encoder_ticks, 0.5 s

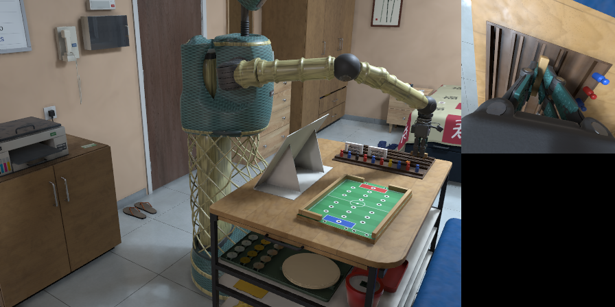R joints 100 2 49 57 123 63 56, 929 72 69, 1 0 -100, -21 -98 0, 13. Torso joints 725. Base. Camera 828 -1996 749, -37 86 -34, 92 39 -1
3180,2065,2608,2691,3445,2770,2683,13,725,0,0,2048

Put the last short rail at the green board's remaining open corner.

3252,2190,2579,2847,3436,2736,2680,0,726,0,0,2048
